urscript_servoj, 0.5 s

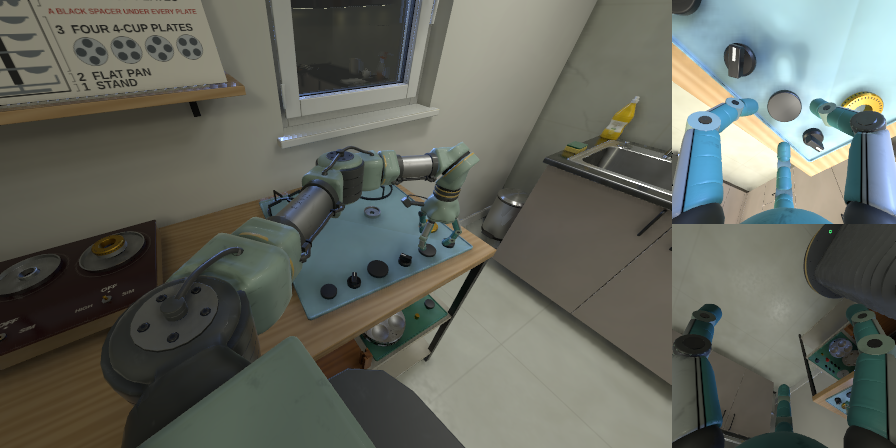R joints 123 65 -88 121 -114 139 98, 346 -320 303, 0 0 -100, 0 100 0, 142, tips 0 -82 147, 71 41 147, -71 41 147. L joints 85 34 -87 63 -127 107 61, 621 290 64, 0 0 -100, 40 92 0, 67, tips 0 41 147, 36 -21 147, -36 -21 146. Torso joints 375. Base. Head 50 40. Camera 80 65 559, 48 59 -65, 77 -64 0
servoj([2.1423, 1.1299, -1.5436, 2.1121, -1.9972, 2.4330, 1.7078]) # right
rq_move(0) # right
set_thumb([0.000, -0.082, 0.147]) # right
set_index([0.071, 0.041, 0.147]) # right
set_middle([-0.071, 0.041, 0.147]) # right
servoj([1.4855, 0.5991, -1.5190, 1.0977, -2.2239, 1.8622, 1.0677]) # left
rq_move(135) # left
set_thumb([0.000, 0.041, 0.147]) # left
set_index([0.036, -0.021, 0.147]) # left
set_middle([-0.036, -0.021, 0.146]) # left
set_torso([0.375])
set_base([0.000, 0.000, 0.0000])
set_head([0.8810, 0.6999])

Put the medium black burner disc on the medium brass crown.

servoj([1.4467, 0.5970, -1.5112, 1.0874, -2.2270, 1.8239, 1.0778]) # left
rq_move(134) # left
set_middle([-0.036, -0.021, 0.147]) # left
set_base([0.000, 0.000, -0.0001])
